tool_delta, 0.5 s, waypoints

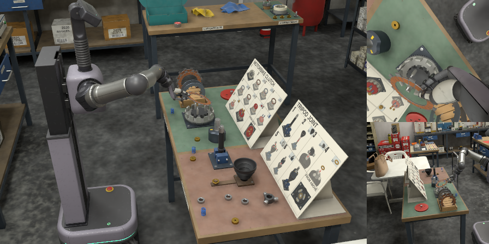R 0 980 1872, 95 26 16, -26 97 -3, 0, tips 12 35 105, 20 45 105, 5 46 105, -9 36 47. Base. Camera 1123, -1 52 86, 100 2 0

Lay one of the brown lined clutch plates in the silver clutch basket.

R502509503501500499501t502514495i498493497m500495497r500500501
